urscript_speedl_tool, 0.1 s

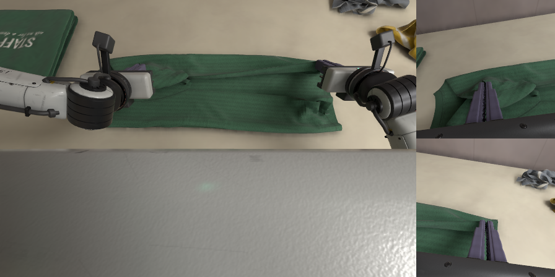R 319 431 418, 0 56 83, 100 0 0, 5. L -180 412 384, 0 58 82, 100 0 0, 3. Base. Head 0 66. Camera 1300, 0 91 41, 100 0 0

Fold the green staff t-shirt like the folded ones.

speedl(in_tool([-0.010, 0.008, 0.001, 0.00, 0.00, 0.00]), a=5) # right
rq_move(244) # right
speedl(in_tool([-0.017, -0.003, -0.006, 0.00, 0.00, 0.00]), a=5) # left
rq_move(245) # left
set_base([0.000, 0.000, 0.00])
set_head([0.00, 0.00])
